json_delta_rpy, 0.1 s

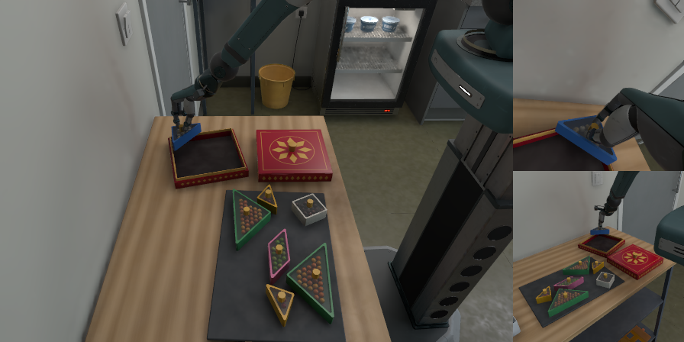R 751 -211 935, 17 19 -97, 79 -61 2, 3, tips 15 34 125, 15 60 126, 7 44 65. Base. Camera 604 692 1564, -6 -74 -67, -100 7 2

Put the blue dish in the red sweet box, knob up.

{"arm": {"position": {"x": 0.2, "y": -0.2, "z": -1.1}, "rotation": {"roll": -0.6, "pitch": -0.5, "yaw": 0.5}, "grip": 0.00}}
